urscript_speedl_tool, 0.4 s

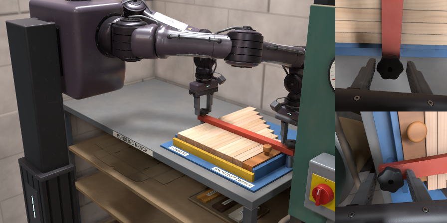R 397 589 1246, 0 100 0, -59 0 81, 50. L 133 588 1548, -1 100 0, -79 -1 -61, 50. Base. Camera 685, 0 36 93, 100 1 0

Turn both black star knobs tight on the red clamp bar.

speedl(in_tool([0.001, -0.001, 0.000, 0.00, -0.02, -2.20]), a=5) # right
rq_move(140) # right
speedl(in_tool([0.000, -0.002, 0.000, -0.02, 0.02, -2.21]), a=5) # left
rq_move(138) # left
set_base([0.000, 0.000, 0.000])
